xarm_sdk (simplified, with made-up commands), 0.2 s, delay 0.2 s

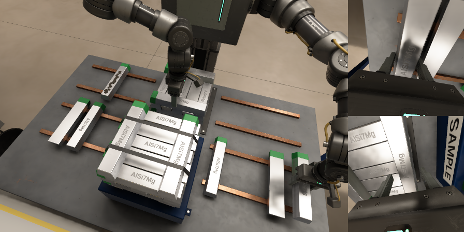R 430 -8 156, 0 0 -100, 100 -1 0, 70. L 612 522 61, -1 0 -100, -1 -100 0, 54. Base. Camera 936 121 788, -54 -15 -83, -29 96 2
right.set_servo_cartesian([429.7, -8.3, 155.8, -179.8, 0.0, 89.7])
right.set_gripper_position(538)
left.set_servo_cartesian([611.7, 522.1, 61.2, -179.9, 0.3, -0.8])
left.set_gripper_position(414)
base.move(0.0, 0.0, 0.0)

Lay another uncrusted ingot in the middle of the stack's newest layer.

right.set_servo_cartesian([434.1, -78.2, 165.8, -179.8, -0.1, 80.1])
left.set_servo_cartesian([587.7, 475.9, 124.9, -180.0, 0.3, 7.7])
left.set_gripper_position(338)
